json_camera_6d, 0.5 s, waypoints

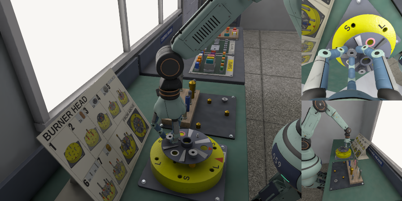R 62 113 742, 5 86 51, 98 6 -20, 25, tips 0 -20 146, 17 10 147, -19 11 146. Base. Camera 1448, -5 -86 -51
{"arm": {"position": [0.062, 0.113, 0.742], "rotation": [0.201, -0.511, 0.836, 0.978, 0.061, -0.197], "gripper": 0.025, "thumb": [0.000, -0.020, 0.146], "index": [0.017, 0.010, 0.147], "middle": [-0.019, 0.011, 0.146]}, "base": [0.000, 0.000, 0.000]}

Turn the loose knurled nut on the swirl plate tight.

{"arm": {"position": [0.062, 0.113, 0.742], "rotation": [0.593, -0.439, 0.675, 0.804, 0.270, -0.530], "gripper": 0.008, "thumb": [0.000, -0.012, 0.143], "index": [0.008, 0.004, 0.142], "middle": [-0.009, 0.005, 0.142]}, "base": [0.000, -0.001, 0.000]}
